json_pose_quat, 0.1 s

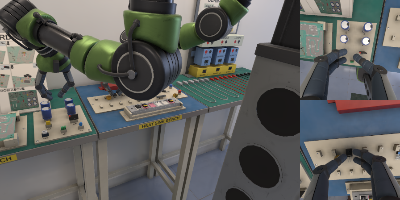R 548 109 29, 0 0 -100, 1 -100 0, 14, tips 0 -16 146, 12 15 146, -12 15 147. L 406 359 118, 23 9 -97, 1 -100 -9, 14, tips 0 16 146, 12 -15 147, -12 -15 147. Base. Camera -227 386 392, 77 -46 -43, -48 -87 7
{"right": {"position": [0.548, 0.109, 0.029], "rotation": [0.001, 1.000, 0.003, 0.000], "gripper": 0.014, "thumb": [0.000, -0.016, 0.146], "index": [0.012, 0.015, 0.146], "middle": [-0.012, 0.015, 0.147]}, "left": {"position": [0.406, 0.359, 0.118], "rotation": [0.046, -0.992, -0.001, -0.114], "gripper": 0.014, "thumb": [0.000, 0.016, 0.146], "index": [0.012, -0.015, 0.147], "middle": [-0.012, -0.015, 0.147]}, "base": [0.000, 0.000, 0.000]}

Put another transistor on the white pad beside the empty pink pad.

{"right": {"position": [0.548, 0.109, 0.028], "gripper": 0.009, "thumb": [0.000, -0.011, 0.146], "index": [0.012, 0.011, 0.146], "middle": [-0.012, 0.011, 0.147]}, "left": {"gripper": 0.015, "thumb": [0.000, 0.017, 0.146], "middle": [-0.012, -0.015, 0.146]}}
